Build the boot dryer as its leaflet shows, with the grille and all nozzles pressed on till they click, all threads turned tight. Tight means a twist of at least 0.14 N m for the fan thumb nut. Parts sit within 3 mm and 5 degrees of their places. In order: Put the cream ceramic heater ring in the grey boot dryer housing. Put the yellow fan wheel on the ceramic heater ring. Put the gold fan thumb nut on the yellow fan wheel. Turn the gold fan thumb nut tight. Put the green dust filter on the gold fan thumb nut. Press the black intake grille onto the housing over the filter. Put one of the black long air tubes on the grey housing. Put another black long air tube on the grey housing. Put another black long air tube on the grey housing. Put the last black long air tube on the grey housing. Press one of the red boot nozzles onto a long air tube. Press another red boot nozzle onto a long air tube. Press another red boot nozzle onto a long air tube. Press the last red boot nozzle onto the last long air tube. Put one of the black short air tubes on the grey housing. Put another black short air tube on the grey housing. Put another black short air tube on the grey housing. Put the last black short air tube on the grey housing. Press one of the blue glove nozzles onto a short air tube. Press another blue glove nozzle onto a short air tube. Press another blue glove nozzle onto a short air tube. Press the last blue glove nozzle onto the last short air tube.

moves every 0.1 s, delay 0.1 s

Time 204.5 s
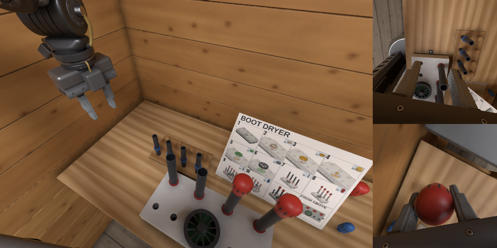C546 R691628306517598504521500402047e656546249 L447571330500600500561500579044e391492303

R459467523500486501500
R455473525500486501500e494480512
R452479525499487500500e492478516
R450482525500486500500e490476519
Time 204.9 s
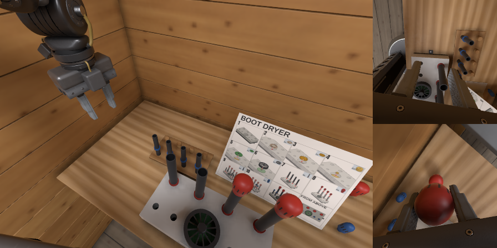C546 R674615315516598508540501408047e655539251 L447571330500600500561500579044e391491303

R448483525500486501500e489479520
R449483524500486501500e488481521
R448484522500486501500e486479522
R447484521500486500500e485478521
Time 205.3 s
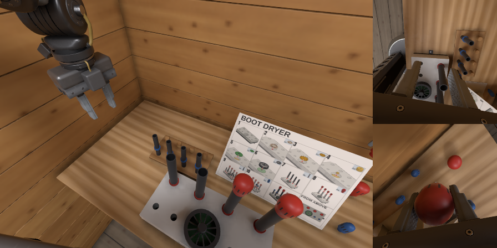C546 R654608325514598510557500418047e651531258 L447571330500600500561500579044e391492303

R447484519500486501500e484481522
R447483518500487501500e483484523
R446483517500486501500e480479522
R447483515500486500500e477475521
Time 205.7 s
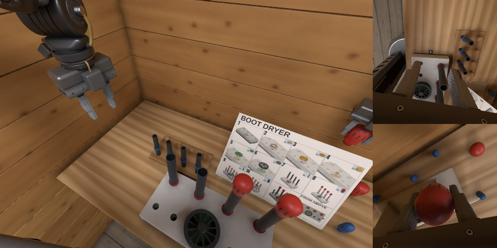C546 R632601333512598513572500430047e645523267 L447571330500600500561500579044e391492303

R446483513500486500500e476477521
R445482511500486501500e476481521
R446483509500487501500e477483519
R445483507500487501500
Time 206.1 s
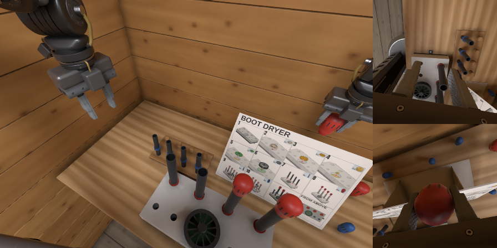C546 R611594338509598515584500446047e635513276 L447571330500600500561500579044e391492303

R445483506500486500500
R445483504500486500500
R444483503500486500500
R444483501500486501500e469483515
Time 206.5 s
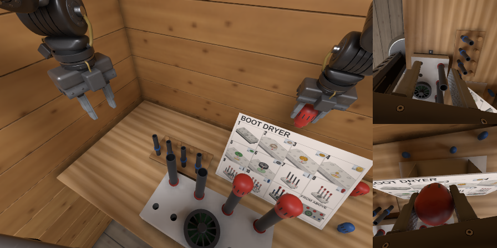C546 R588588341506598516593500463047e625507284 L447571330500600500561500579044e391492303

R445483499500486501500e468482513
R445483496500486501500
R444483495500487501500
R445483494500487500500
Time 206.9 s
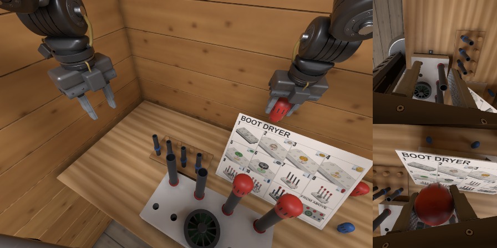C546 R566581340502598517598501482047e612500290 L447571330500600500561500579044e391492303

R445483493500486500500
R445483491500486500500
R445484489499486501500e463485504
R445484487500486501500
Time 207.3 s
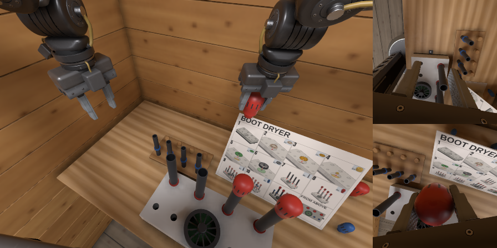C546 R543574337500598518600500501047e598495294 L447571330500600500561500579044e391492303

R445483486500486500500
R446484485500487500500
R447486484500486500500
R446491483500486501500
